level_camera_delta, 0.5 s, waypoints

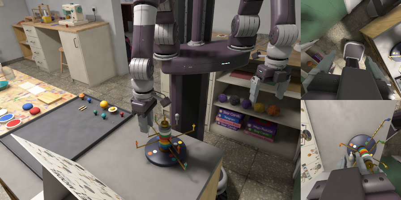R -40 462 586, 0 100 0, 45 0 89, 30. L 409 403 657, 0 100 0, -99 0 -14, 94. Base. Camera 621, -3 51 86, 100 6 0

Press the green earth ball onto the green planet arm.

R500500502500500500499 L500500500500500500500 B500500500
